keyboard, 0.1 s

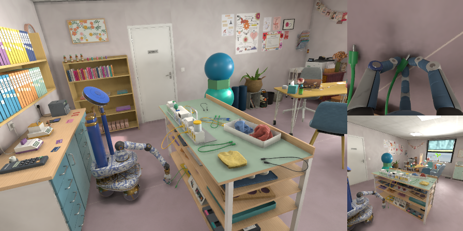R -202 1638 1892, 0 100 0, -55 0 83, 16, tips 0 -18 147, 13 9 146, -11 7 145. Base. Camera 1660, -3 36 93, 100 8 0

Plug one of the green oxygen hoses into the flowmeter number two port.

> a5 r9 s14 q7 x15 thumb 0 -1 0 index 1 1 1 middle -1 0 1
